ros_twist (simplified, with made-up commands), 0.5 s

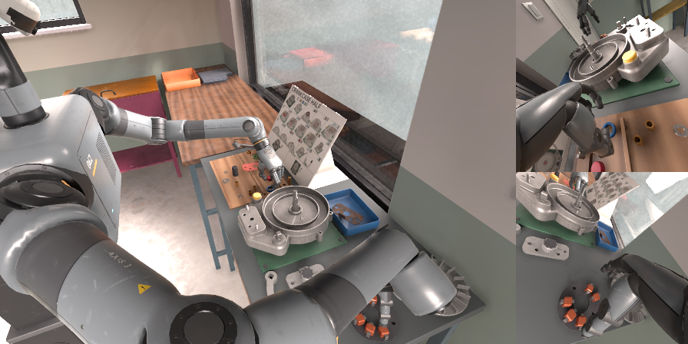R 621 -326 101, 0 -2 -100, 56 83 -2, 96, tips 17 -13 122, 29 106 123, 6 107 125, -13 40 66. L 577 218 48, -6 -2 -100, -37 93 0, 24, tips 17 -19 108, 26 -74 109, 6 -44 75, -13 -40 67. Base. Camera 286 -575 702, 24 78 -58, 93 -35 -8

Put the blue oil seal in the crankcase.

right_twist: {linear: {x: 0.000, y: 0.000, z: 0.000}, angular: {x: 0.00, y: 0.00, z: 0.00}}
right_gripper: {position: 0.096}
right_thumb: {thumb_x: 0.000, thumb_y: 0.000, thumb_z: 0.000}
right_index: {index_x: 0.000, index_y: 0.000, index_z: 0.000}
right_middle: {middle_x: 0.000, middle_y: 0.000, middle_z: 0.000}
right_ring: {ring_x: 0.000, ring_y: 0.000, ring_z: 0.000}
left_twist: {linear: {x: 0.012, y: 0.011, z: -0.037}, angular: {x: -0.01, y: 0.01, z: -0.21}}
left_gripper: {position: 0.023}
left_thumb: {thumb_x: 0.000, thumb_y: 0.000, thumb_z: 0.000}
left_index: {index_x: 0.000, index_y: 0.000, index_z: 0.000}
left_middle: {middle_x: 0.000, middle_y: 0.000, middle_z: 0.000}
left_ring: {ring_x: 0.000, ring_y: 0.000, ring_z: 0.000}
cmd_vel: {linear: {x: 0.000, y: 0.000}, angular: {z: 0.000}}
